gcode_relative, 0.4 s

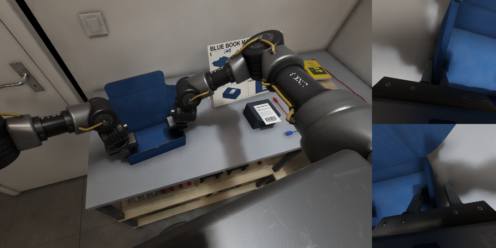R 575 -164 38, 45 2 -89, 3 -100 -1, 50. L 533 75 21, 22 1 -97, 3 -100 0, 11. Base. Camera 119 -28 669, 56 -23 -80, -37 -93 0

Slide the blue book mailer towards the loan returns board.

T1 G91 G1 X-0.6 Y0.3 Z0.1 A0.0 B0.0 C0.0 S0.6
T2 G91 G1 X0.0 Y0.0 Z0.0 A0.0 B0.0 C0.0 S29.8
